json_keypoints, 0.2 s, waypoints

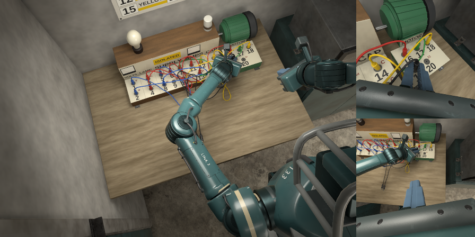R 400 -41 1260, 53 8 -84, 26 -96 8, 0. L 657 -14 955, 54 -54 -64, -70 -72 1, 11. Base. Camera 80 329 2051, 34 -3 -94, -30 -95 -8
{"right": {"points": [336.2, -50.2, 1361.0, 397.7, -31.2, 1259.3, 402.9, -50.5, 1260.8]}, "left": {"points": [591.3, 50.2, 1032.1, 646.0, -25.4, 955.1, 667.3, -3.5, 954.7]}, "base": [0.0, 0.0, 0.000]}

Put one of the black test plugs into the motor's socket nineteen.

{"right": {"points": [336.4, -50.4, 1360.9, 397.9, -31.3, 1259.2, 403.1, -50.5, 1260.7]}, "left": {"points": [591.1, 45.9, 1023.1, 649.5, -25.8, 946.0, 663.4, -11.5, 945.8]}, "base": [-0.1, 0.1, 0.000]}
